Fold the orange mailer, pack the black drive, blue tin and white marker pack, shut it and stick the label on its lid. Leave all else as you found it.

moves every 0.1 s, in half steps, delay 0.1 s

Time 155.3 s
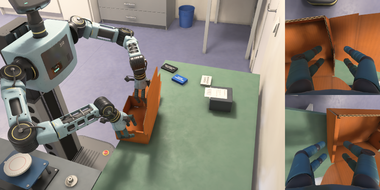C542 R466724438536592517519475595042t518475630i519533630m481533631r481477630e379670389 L483726499509600497538499592055t518536631i519465631m481468631r481540631e458677574

R514474560470510533500m500493500r500499501 L468440559492550495500m500497500
R525494585474508535500i500495500 L449456587488560495500
R529520586482506534500 L438470610487566495500
R525548567491504531500e585508588 L437484622487564493500m500499500
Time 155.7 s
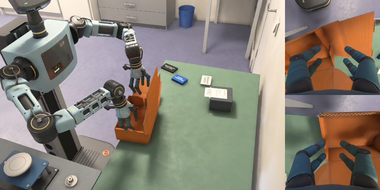C542 R467720445522598503526492596035t518475631i519526631m481526631r481475631e394667397 L479717506511599491558501581058t518537631i519463631m481464631r481538631e456672585

R520582542499502528500e556522574 L446498629487554491500
R514608522503500524500 L458512628487542489500
R507606509504500519500 L474526616488532485500
R502590502 L485540599486524480500
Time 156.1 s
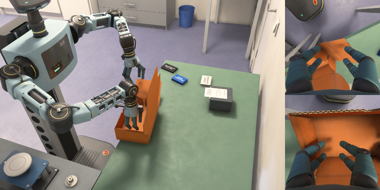C542 R471733454503600500528500596034t518475631i519525631m481526631r481475631e406670410 L471716528513597478582502558058t518537631i519463631m481463631r481537631e442663610

R500566500 L496560574485516472500
R498548498 L498572554483510468500
R498530498 L499558532487506474500
hold
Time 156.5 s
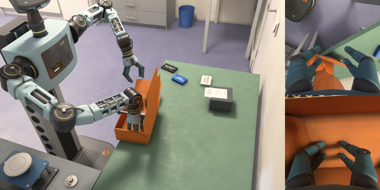C542 R471742455500600500528500596034t518475631i519525631m481525631r481475631e407675415 L471726539524592469586494550058t518537631i519463631m481463631r481537631e427651621

hold
L500506500500500498500
hold
Ri500500501 L500500498
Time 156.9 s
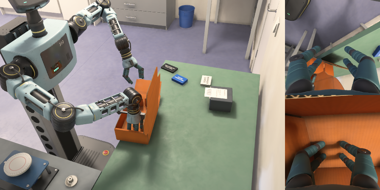C542 R471742455500600500528500596034t518475631i519525631m481525631r481475631e407675415 L470728541528590466586492550058t518537631i519463631m481463631r481537631e424649622

Rm500500501
Rt501500501
hold
Rm500500501 L500498496
Ri500501501
Rt501501500
L500498496
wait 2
L507530511496498481500t500505500i500495500m500495500r500505500
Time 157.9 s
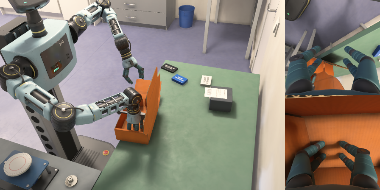C542 R471742455500600500527500596034t519475631i519524631m481525631r481475631e407675415 L470728541528590467586491550058t518537631i519463631m481463631r481537631e424650622

L514556520491496467500
Ri500502501 L525556515490496463500
Rt500501501m500501501 L538538504491498473500
L549516491492500485500
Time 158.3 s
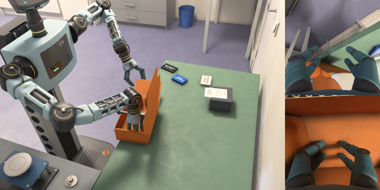C542 R471742455500600500527500596034t519475631i519525631m481525631r481475631e407675415 L473734543540584465584482552066t518541631i519459631m481459631r481541631e424650623

Rt500501500 L556502486492498501500
R496520498 L543474474484496518500
Rm500501500 L522446462476494536500
L505428448471490545500
